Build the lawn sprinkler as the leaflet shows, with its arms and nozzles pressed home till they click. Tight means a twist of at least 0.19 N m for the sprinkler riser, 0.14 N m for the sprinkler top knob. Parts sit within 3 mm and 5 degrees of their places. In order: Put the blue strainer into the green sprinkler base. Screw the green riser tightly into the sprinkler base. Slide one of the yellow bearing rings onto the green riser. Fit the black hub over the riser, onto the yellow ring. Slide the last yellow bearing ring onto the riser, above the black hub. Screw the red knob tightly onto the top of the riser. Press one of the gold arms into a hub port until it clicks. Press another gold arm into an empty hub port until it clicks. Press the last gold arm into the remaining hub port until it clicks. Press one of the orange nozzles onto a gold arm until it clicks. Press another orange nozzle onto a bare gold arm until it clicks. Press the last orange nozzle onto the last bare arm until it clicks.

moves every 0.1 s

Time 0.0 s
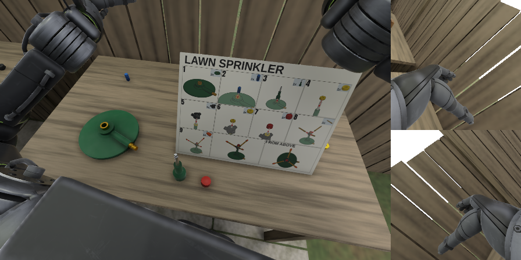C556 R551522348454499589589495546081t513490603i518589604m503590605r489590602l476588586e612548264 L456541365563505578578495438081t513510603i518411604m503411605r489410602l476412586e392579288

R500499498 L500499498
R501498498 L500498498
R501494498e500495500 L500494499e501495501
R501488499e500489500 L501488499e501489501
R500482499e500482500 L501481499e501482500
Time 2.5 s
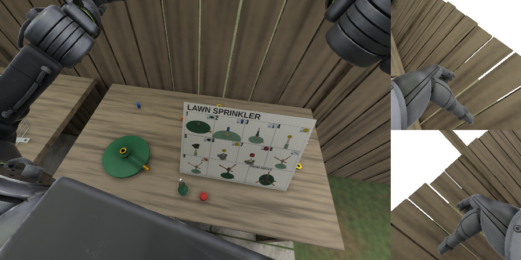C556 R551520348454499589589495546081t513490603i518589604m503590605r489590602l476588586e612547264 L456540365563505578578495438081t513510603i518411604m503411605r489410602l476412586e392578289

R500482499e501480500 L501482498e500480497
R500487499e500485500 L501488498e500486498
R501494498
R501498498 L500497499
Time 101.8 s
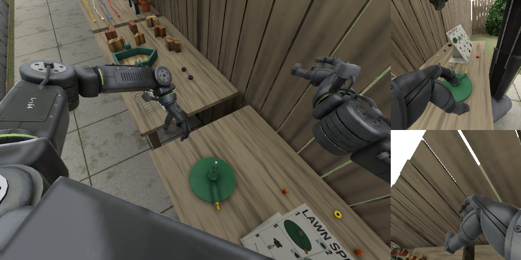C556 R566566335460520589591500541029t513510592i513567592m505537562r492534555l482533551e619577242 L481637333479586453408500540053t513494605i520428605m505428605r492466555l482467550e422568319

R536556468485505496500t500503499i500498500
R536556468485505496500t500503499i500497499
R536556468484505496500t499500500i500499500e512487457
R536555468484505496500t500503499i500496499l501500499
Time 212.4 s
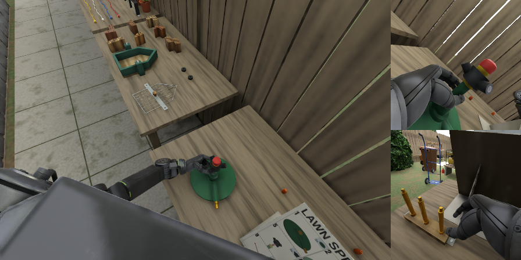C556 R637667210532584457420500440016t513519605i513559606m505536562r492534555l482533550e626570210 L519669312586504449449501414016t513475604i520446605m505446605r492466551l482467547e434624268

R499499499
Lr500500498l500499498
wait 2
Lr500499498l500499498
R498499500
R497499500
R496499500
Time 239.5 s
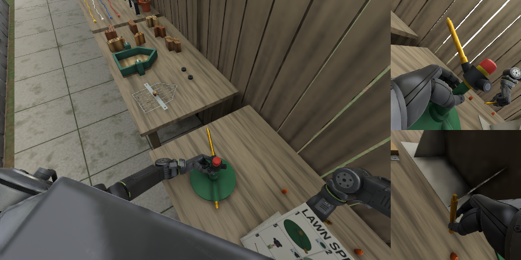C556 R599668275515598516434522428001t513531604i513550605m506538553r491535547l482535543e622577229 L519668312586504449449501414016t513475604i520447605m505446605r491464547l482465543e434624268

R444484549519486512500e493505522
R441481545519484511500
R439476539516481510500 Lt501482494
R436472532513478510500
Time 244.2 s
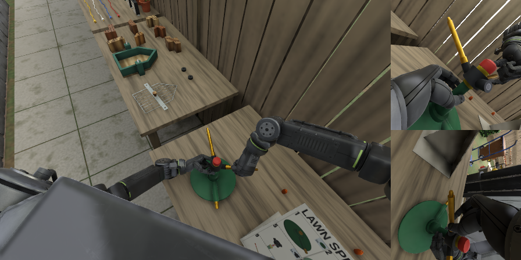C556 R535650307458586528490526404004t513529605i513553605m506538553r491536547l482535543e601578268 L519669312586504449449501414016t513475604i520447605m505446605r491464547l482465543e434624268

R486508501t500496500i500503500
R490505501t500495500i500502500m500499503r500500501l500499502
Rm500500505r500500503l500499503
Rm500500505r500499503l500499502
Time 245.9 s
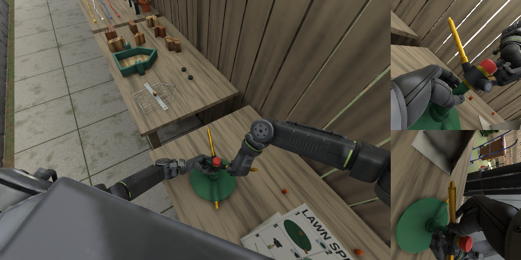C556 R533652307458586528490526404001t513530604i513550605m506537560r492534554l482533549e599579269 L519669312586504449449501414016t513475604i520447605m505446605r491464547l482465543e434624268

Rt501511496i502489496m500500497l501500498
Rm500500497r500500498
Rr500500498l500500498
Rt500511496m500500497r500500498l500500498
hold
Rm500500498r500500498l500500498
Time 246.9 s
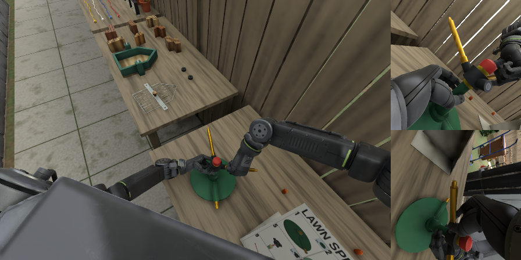C556 R532653307458586528490526404001t514530604i514550605m506537554r492533549l482533544e598580270 L519669312586504449449501414016t513475604i520447605m505446605r491464547l482465543e434624268

R488504502t500516494i503484494e491501507
R487505503t500518493i503482492r500501499
R487505503t501521492i503479491r500501499l500501499
Rt500523490i502477489
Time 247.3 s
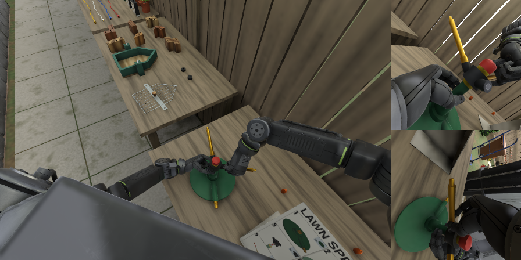C556 R530653308458586528490526404001t517531604i516549605m506538552r492534548l482534543e596579272 L518669313586504450449501414016t513475604i520447605m505446605r491464547l482465543e433624269

Rt499524489i502476488
Rr499501499
hold
R490504502
R494502501
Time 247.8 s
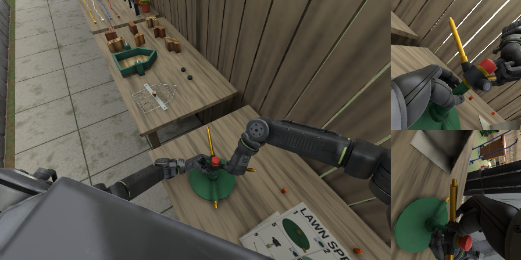C556 R530653308458586528490526404000t516531603i514550605m506538552r491536547l482535543e595579272 L518669313586504449449501414016t513475604i520447605m505446605r491464547l482465543e433624269

R498500500
R502499499
R504498498
R504498497
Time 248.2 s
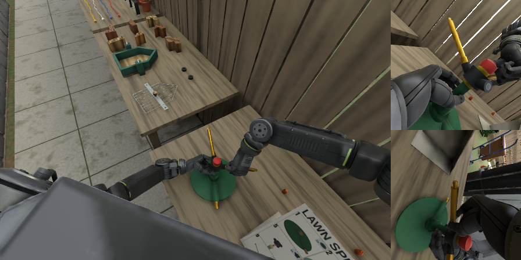C556 R532652307458586528490526404000t514531604i514549605m506538552r491536547l482535543e598579270 L519669312586503449449501414016t513475604i520446605m505446605r491464547l482465543e434624268

Rt502521491i504479491r500501500
Rt502518493i503482493
Rt503520491i504480491
Rt503523490i504477489
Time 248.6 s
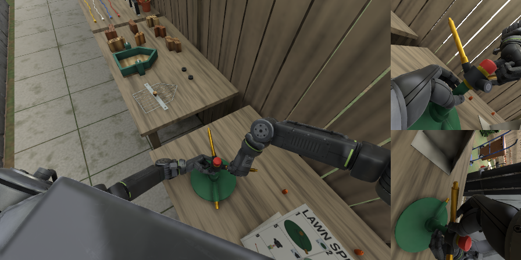C556 R533652307458586528490526404001t514531604i513549605m506538552r491536547l482535543e599579269 L519669312586504449449501414016t513475604i520446605m505446605r491464547l482465543e435624268

Rt503525488i504476488
Ri505475488
Rt503519492i503481492
R502499498499501500500t501507498i501493498
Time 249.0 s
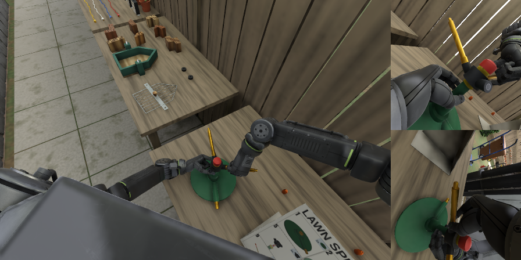C556 R533652307458586528490526404001t514531604i513549605m506538552r491536547l482535543e599579269 L519669312586503449449501414016t513475604i520446605m505446605r491464547l482465543e435624268

R502497498t500499500i501501500
R505492496t500499500i500501500
R508485493t500499500i500502500
R511479483501501499500t500498500i500502500
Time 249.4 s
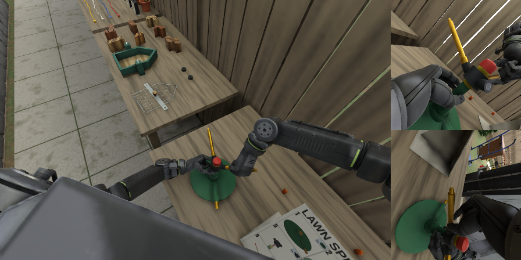C556 R535649306458586528489525404004t513529604i513552606m506538552r491536547l482535543e601578268 L519669312586504449449501414016t513475604i520447605m505446605r491464547l482465543e434624268

R512478473502502498500t500494500i500505500m500500501r500499501l500500501
R510485461503505497500t500491500i500507500m500499505r500500503e528486476
R507496457504507497500i499505500m500498506r500499504l501498504e524490476
R501510473503506497500i499503500m499499506r500497504l500499503e511501486
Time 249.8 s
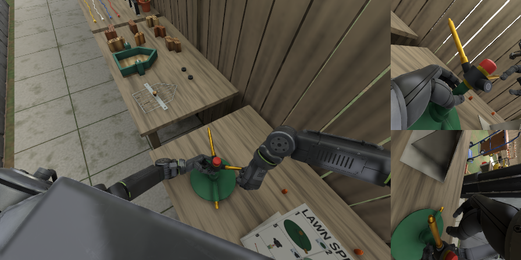C556 R538645294463586534484530406014t513521604i513558606m506537557r491535550l482534545e610573261 L519669312586504449449501414016t513475604i520446605m505446605r491464547l482465543e434624268

R498520496t499498500m499500505r500498504l501499505e496509500
R502519518499504498500m500500502r500499504
R508512530498506497500m500500502l501499502
R511504535498510496500m500500502l500500501
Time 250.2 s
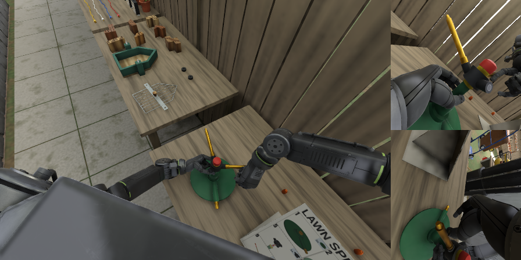C556 R540651300467588535479529407016t512520604i513559606m505536561r491534555l482533549e608576262 L519669312586504449449501414016t513475604i520446605m505446605r491464547l482465543e434624268

R510500538499512495500r500500501l500500501
R504499540499514495500
R498499540499514494500
R490499539498514494500e474499525
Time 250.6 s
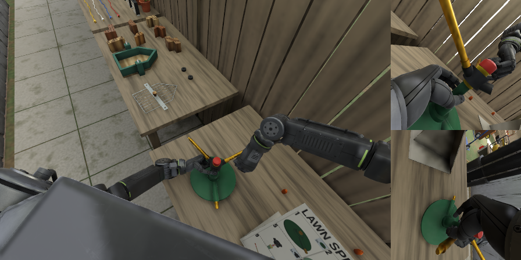C556 R542651314479590537466529411016t512519604i513559606m505536562r491534555l482533550e602576268 L519669312586504449449501414016t513475604i520447605m505446605r491464547l482465543e434624268

R484498538498514494500e470498527
R478498536498514494500e466499527
R473498533499515494500e463500526
R469498529499517493500
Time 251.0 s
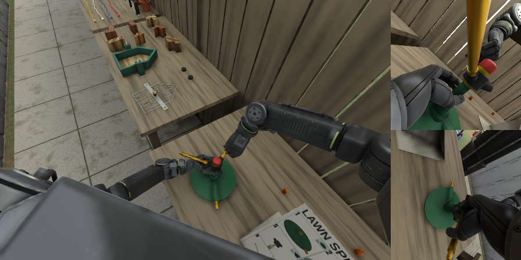C556 R535651327492592537453529417016t512519604i513559606m505536562r491534555l482533550e591575277 L519669312586504449449501414016t513475604i520446605m505446605r491464547l482465543e434624268

R466499525498519492500
R466499520498519492500
R469499515498518493500
R480499508499512495500
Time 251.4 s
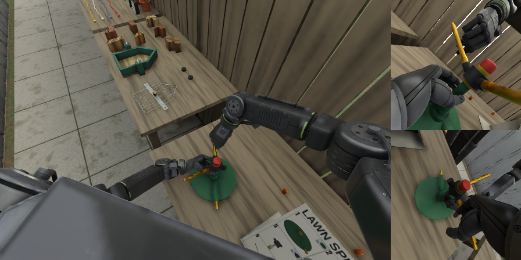C556 R525651334509594534439532428016t512519604i513559606m505536562r491534555l482533550e578576284 L519669312586504449449501414016t513475604i520446605m505446605r491464547l482465543e435624268

R490499503
hold
hold
hold
hold
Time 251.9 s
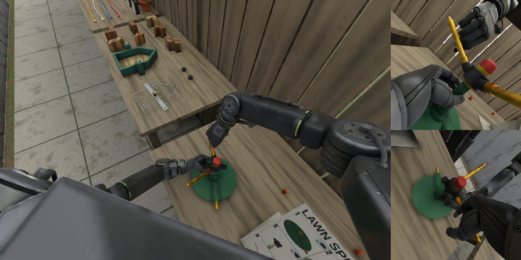C556 R523651334511593534437533430016t512519604i513559606m505536562r491534555l482533550e575576285 L519669312586504449449501414016t513475604i520446605m505446605r491464547l482465543e434624268

R506492498
R514484495500501501500
R525480488498507505500e535488489
R535483480497514511500
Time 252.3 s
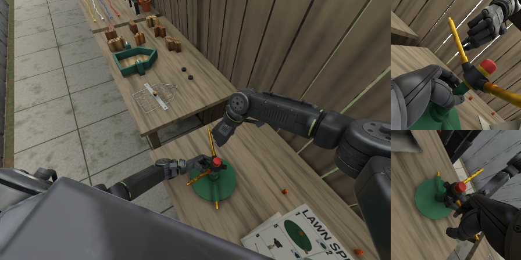C556 R529646332509594533433530432016t512519604i513559606m505536562r491534555l482533550e581573283 L519669312586503449449501414016t513475604i520446605m505446605r491464547l482465543e435624267

R548496472495521522500
R560511469495524532500
R567526470498522534500
R570534472501517530500e541534433
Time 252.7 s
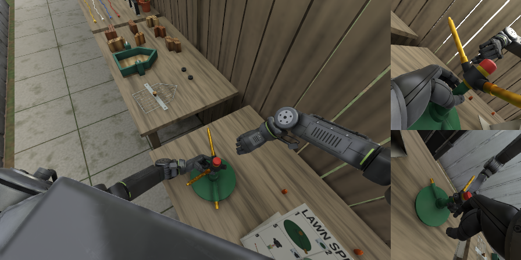C556 R548650322484594529412500452016t512519604i513559606m505536562r491534555l482533550e603580265 L519669312586504449449501414016t513475604i520446605m505446605r491464547l482465543e434624268

R568536469505514519500e531524440
R565532464507513508500e529512443
R562526457507514497500e530500442
R559521452506515490500e529490442
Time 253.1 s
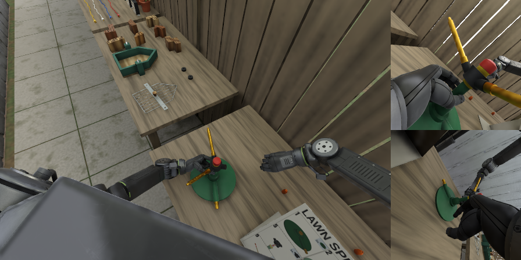C556 R571661310481590539406495467016t512519604i513559606m505536562r491534555l482533550e614585244 L519669312586504449449501414016t513475604i520446605m505446605r491464547l482465543e434624268

R556516448505515487500e527482443
R553514445503514486500
R550512442501513488500
R548511441499511490500
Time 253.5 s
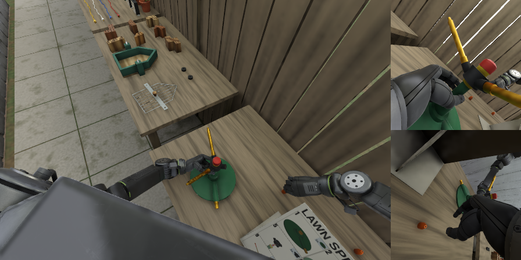C556 R591666292502590544402510483016t512519604i513559606m505536562r491534555l482533550e623579224 L519669312586504449449501414016t513475604i520446605m505446605r491464547l482465543e434624268

R546511439496507493500
R544512437493503496500
R542512435489498499500
R539511433486493502500
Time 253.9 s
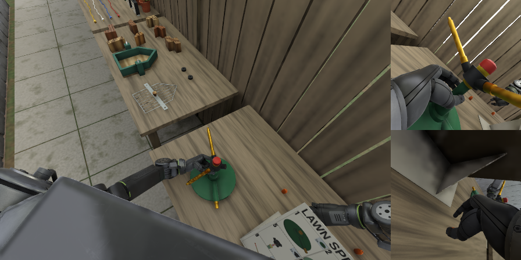C556 R607671269507593536402513485016t512519604i513559606m505536562r491534555l482533550e625573210 L519669312586504449449501414016t513475604i520446605m505446605r491464547l482465543e434624268

R537509432483489503500
R536507432481485502500e501495496
R535505432480482500500
R534503432480480497500
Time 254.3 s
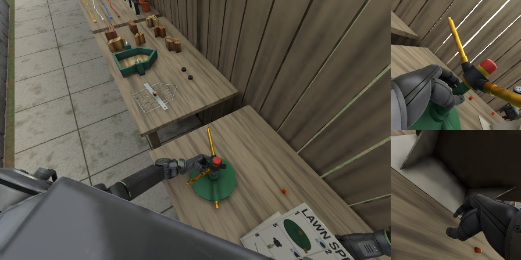C556 R620673245501599516406506465016t512519604i513559606m505536562r491534555l482533550e625570207 L519669312586504449449501414016t513475604i520447605m505446605r491464547l482465543e434624268

R534501431481479492500
R535499431482478488500
R535497432482480485500
R535495432482482483500
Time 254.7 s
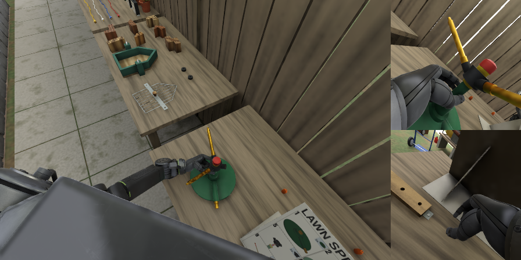C556 R633673220513599496419508442016t512519604i513559606m505536562r491534555l482533550e625567203 L519669312586504449449501414016t513475604i520446605m505446605r491464547l482465543e434624268

R534493432480487482500
R533491433479491483500
R531488434477497485500
R527487439477502487500
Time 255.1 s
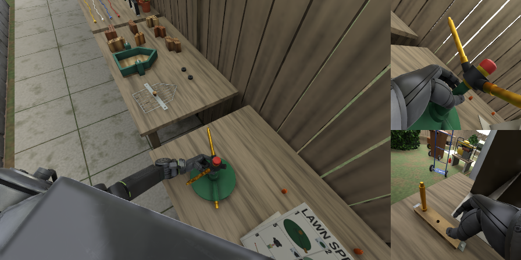C556 R645670197532591474426507433016t512519604i513559606m505536562r491534555l482533550e625565200 L519669312586504449449501414016t513475604i520446605m505446605r491464547l482465543e434624269

R521488451480505490500
R514491465484505493500
R508494479490503496500
R503496489494502498500
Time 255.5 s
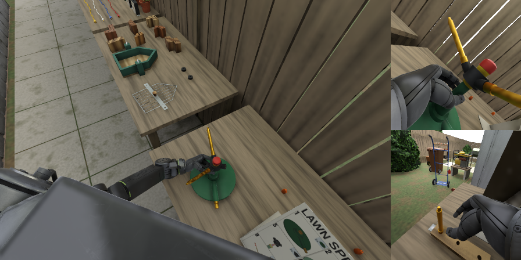C556 R651667184536583457423501436016t512519604i513559606m505536562r491534555l482533550e625567200 L519669312586504449449501414016t513475604i520447605m505446605r491464547l482465543e434624269

hold
R499499498
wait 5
R498499500
hold
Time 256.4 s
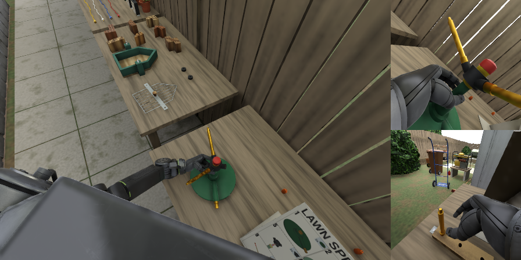C556 R651667183537582456423500437016t512519604i513559606m505536562r491534555l482533550e625567200 L519669312586504449449501414016t513475604i520447605m505446605r491464547l482465543e434624269

hold
hold
R501506496
R504515491499500500500
R507521488
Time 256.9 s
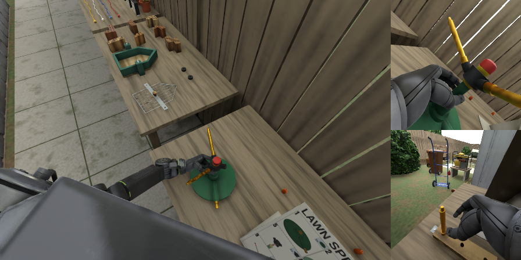C556 R652670182536582455422500437016t512519604i513559606m505536562r491534555l482533550e624569201 L519669312586504449449501414016t513475604i520447605m505446605r491464547l482465543e434624269

R508522487t500502500i500496500
R507518489t500504500i500494500e495521512
R505513491t500504500i500494500
R502507495500499500500t500504501i500494500
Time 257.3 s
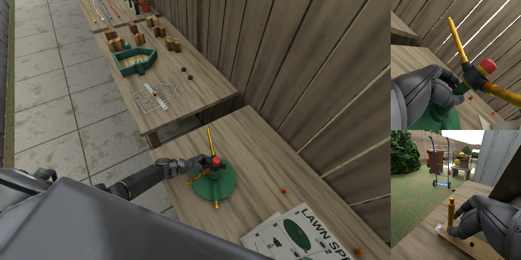C556 R655676178536582455422500437010t512523604i513553606m505536562r491534555l482533550e622577205 L519669312586504449449501414016t513475604i520447605m505446605r491464547l482465543e434624269

Rt500504500i501494500
R498500499500499500500t500504500i501494500
Rt500505500i501493500
Rt500505500i501493499
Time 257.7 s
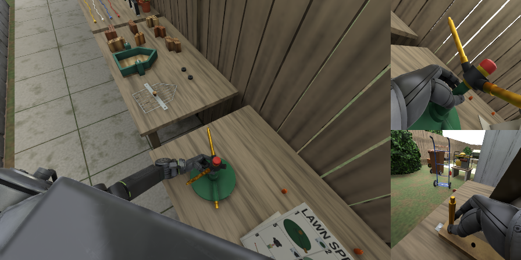C556 R655677178536582455423499436004t512526605i513548607m505537562r491534555l482533550e622578206 L519669312586504449449501414016t513475604i520446605m505446605r491464547l482465543e434624269

Rt500503499i500495498
Rt501507497i501492496m500500498r500500499l500500499
R499498499t501512495i502489495m500500497r500500497l501500498
R499491499t501513496
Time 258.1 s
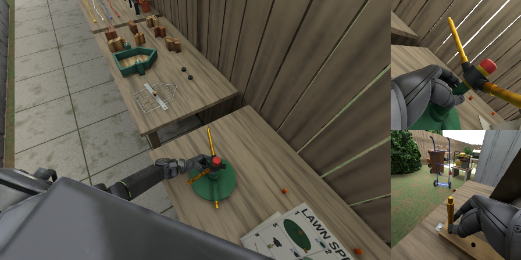C556 R655677178537582455423499436002t512527604i514546605m505537560r491534554l482533549e622578205 L519669312586504449449501414016t513475604i520447605m505446605r491464547l482465543e434624269

R499482501500500499500i502489496m500500497l501500498
R499479507501502497500r500500498l501500498
R499481518502505493500m500500497r500500498
R498487537503510486500r500500498l500500498
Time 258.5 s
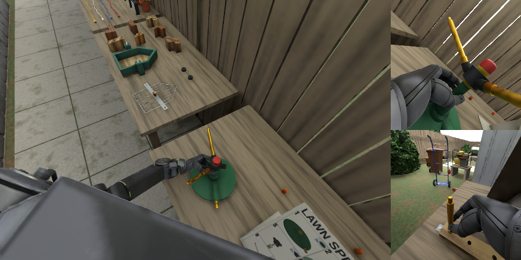C556 R655671182539580455421504439001t512528604i514546605m505537557r492533551l483533546e624572203 L519669312586504449449501414016t513475604i520446605m505446605r491464547l482465543e434624269

R495493556505514481500
R487498568509515480500t502511496m500500498r500500498l500500498
R477501572511513484500
R467504570514510491500
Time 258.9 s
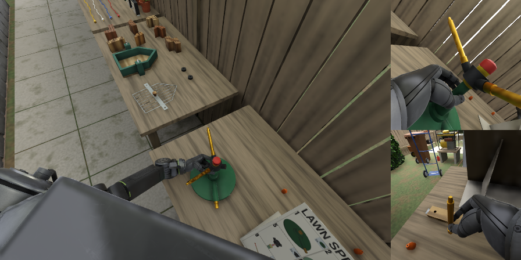C556 R650670205548575455415527454001t512528604i514546605m505537555r492533549l482533544e625570206 L519669312586504449449501414016t513475604i520447605m505446605r491464547l482465543e434624269

R459506567515507498500t502511497m500500498r500501498l500501499
R455505564515504505500
R453504563515501510500
R453500563515498515500e500505517
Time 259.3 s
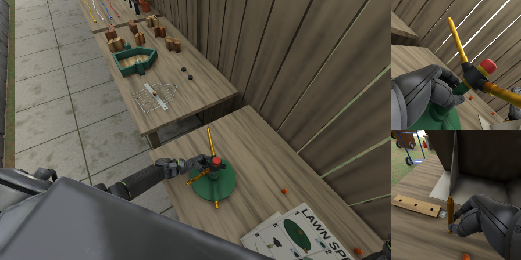C556 R635672228542585467412530463001t512528604i514546605m505537554r492534548l482534544e625571209 L519669312586504449449501414016t513475604i520447605m505446605r491464547l482465543e434624268

R453496562515495519500e500505519
R453491562516491522500
R454486561517488523500m500501499r500501499l500501499
R454482560518485522500 Lt500482494
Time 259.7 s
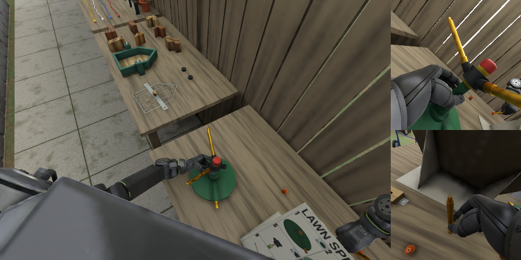C556 R619669251522597488411515458002t512528604i514546605m505537553r492535547l482535543e625573215 L519668312586504449449501414016t513475604i520447605m505446605r491464547l482465543e434624268

R455479559520482520500
R454479558523479516500
R453479557525477511500
R449483556526476506500
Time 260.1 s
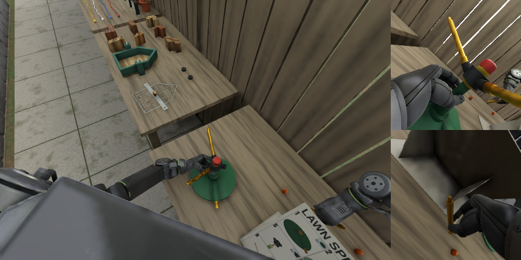C556 R603663272503598517421513440002t512528604i514546605m505538553r492535547l482535543e624574220 L519668312586504449449501414016t512475604i520447605m505446605r491464547l482465543e434624268

R446487554525476503500e495507524
R441490550523475503500
R438491545520475505500
R434487538516474511500
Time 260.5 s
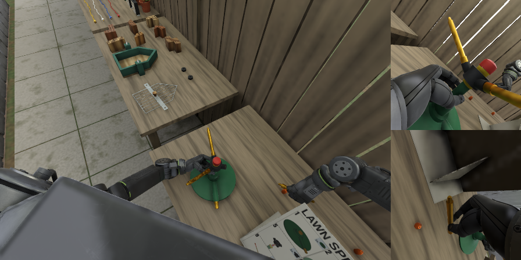C556 R582659290489590542441528424002t513528604i514546605m505538553r492535547l482535543e622578229 L519669312586504449449501414016t512475604i520447605m505446605r491464547l482465543e434624268

R432482531512473515500
R431476524507473515500e484511537
R431472519503473511500
R435470516500475503500e479499551
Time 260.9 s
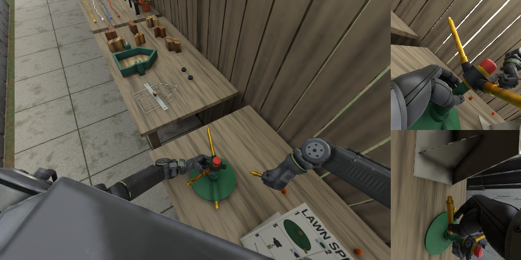C556 R558651299462583540464527411002t513528604i514546605m505538553r492535547l482535543e617583241 L519669312586504449449501414016t512475604i520447605m505446605r491464547l482465543e434624268

R441472514498479497500e477488557
R455482511498486494500e479482551
R468492508e482484538
R482499505499497498500e488489523
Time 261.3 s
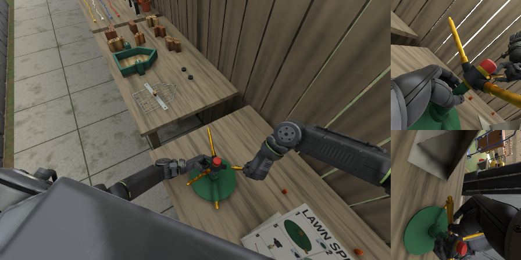C556 R543646302460586532480526406002t513528604i514546605m505538553r492535547l482535543e610578258 L519669312586503449449501414016t512475604i520446605m505446605r491464547l482465543e434624268

R490501502e493492514
R495500500e497495507
Re498498504
R498499499
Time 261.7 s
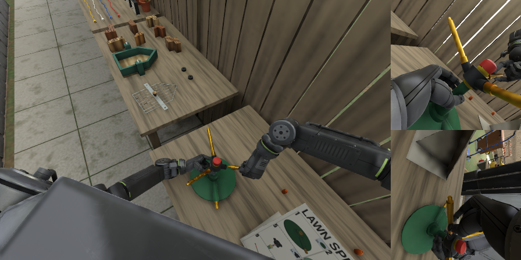C556 R541646303460586532481526405002t513528604i514546605m505538553r492535547l482535543e608576262 L519669312586504449449501414016t512475604i520446605m505446605r491464547l482465543e434624268

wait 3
R499500499500500499500
R500500499
Rt503511496r499501500
hold
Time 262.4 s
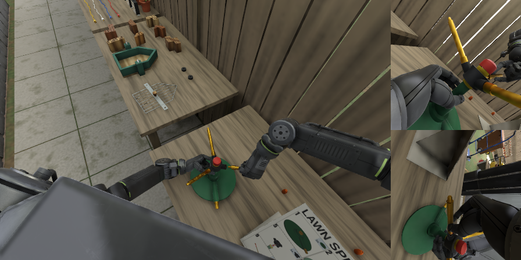C556 R541646303461586532481526405002t513528604i514546605m505538553r491535547l482535543e608576262 L519669312586504449449501414016t512475604i520446605m505446605r491464547l482465543e434624268

Lt501481494
hold
hold
R496499498500501497500
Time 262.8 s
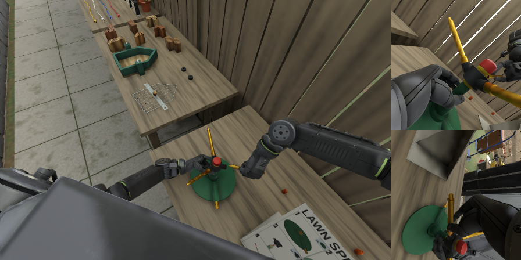C556 R541646303461586532481526405002t514528604i514546605m505538553r491536547l482535543e608576262 L519669312586504449449501414016t512475604i520446605m505446605r491464547l482465543e434624268

R494499497500502495500t500507498i501492497
R493500498t499504499i500495498m500500501r500500501l500500501
R494500499m500499502
R495501500499500499500r500499502l501499502
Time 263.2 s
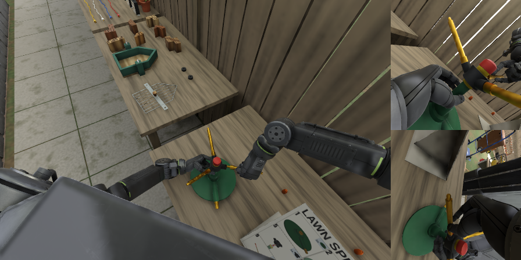C556 R540646303465588532480527406000t514529604i514545605m505537554r491536548l481535544e607575263 L519669312586504449449501414016t512475604i520446605m505446605r491464547l482465543e434624268

R496501500m500499502
R496502500i501497499
R495501500t500503499i501497499m500500501
R495501501t499501501i500500501m500500507r500499506l500499505
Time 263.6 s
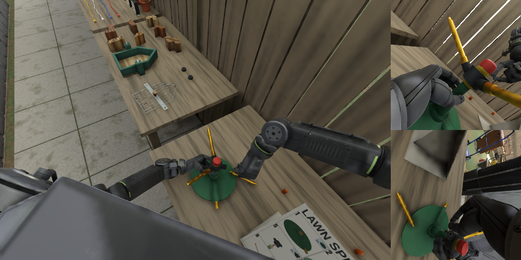C556 R539647303465588531481526405000t513531603i515542604m505537556r491535549l482534545e605576265 L519669312586504449449501414016t512475604i520446605m505446605r491464547l482465543e434624268

R495501501
Rt499501501
Rt500504500
R499500499i500499500
